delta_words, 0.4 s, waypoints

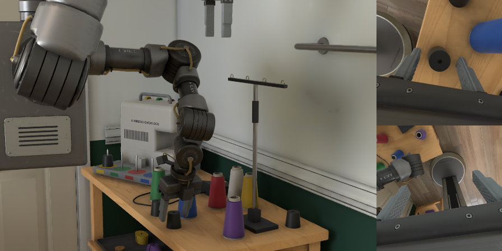R 68 5 1310, 0 100 0, 27 0 -96, 110. L -39 507 1495, -18 94 29, 85 0 53, 63. Base. Camera 544, 0 17 99, 100 0 0

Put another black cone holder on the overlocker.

R right 0 L right 0 close 32
